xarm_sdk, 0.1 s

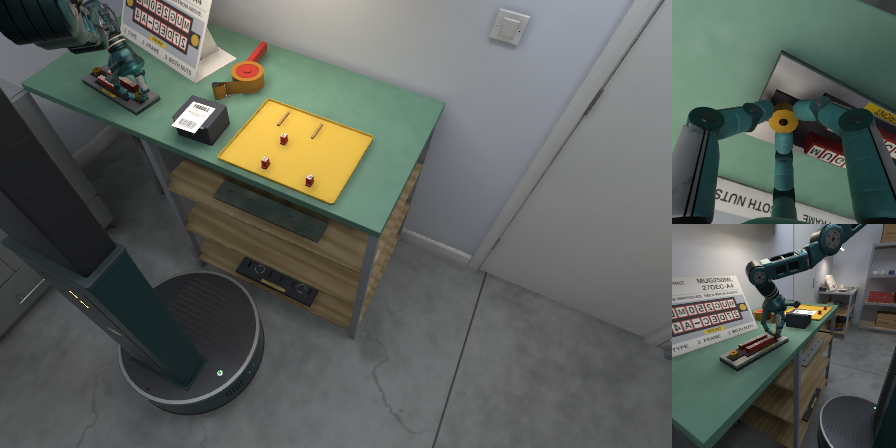R 425 311 941, 0 0 -100, 22 98 0, 22, tips 0 -19 151, 16 9 152, -17 10 151. Base. Camera -304 -685 1836, 53 21 -82, 43 -90 5
arm.set_servo_cartesian([424.6, 310.7, 941.0, -179.8, 0.1, 167.3])
arm.set_gripper_position(125)
arm.move_thumb(0.0, -19.5, 151.3)
arm.move_index(16.1, 9.3, 151.6)
arm.move_middle(-16.8, 9.7, 151.3)
base.move(0.0, 0.0, 0.0)

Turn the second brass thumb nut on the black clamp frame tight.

arm.set_servo_cartesian([424.5, 309.6, 941.9, -179.9, 0.0, 167.6])
arm.set_gripper_position(41)
arm.move_thumb(0.0, -16.4, 149.8)
arm.move_index(11.2, 6.8, 149.6)
arm.move_middle(-12.4, 7.2, 149.3)
